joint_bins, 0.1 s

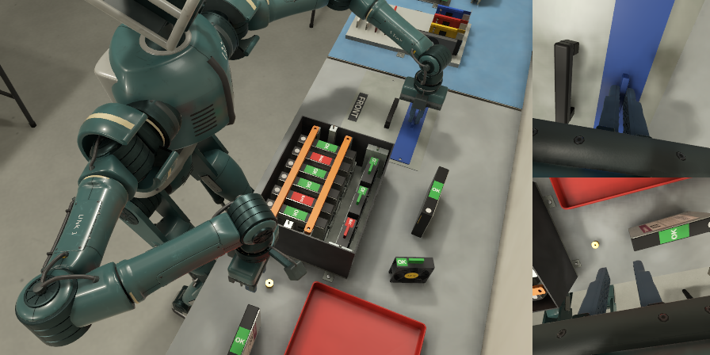R joints 120 73 -107 125 -77 95 -128, 347 -299 192, 0 0 -100, 0 -100 0, 32. L joints 87 52 -102 73 -88 75 -70, 534 380 22, 1 0 -100, 100 -2 1, 7. Torso joints 368. Base. Camera 514 -627 1017, -23 54 -81, 92 39 -1

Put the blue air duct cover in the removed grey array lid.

128 128 128 128 128 128 128 73 128 128 128 128 128 128 128 65 128 128 128 128
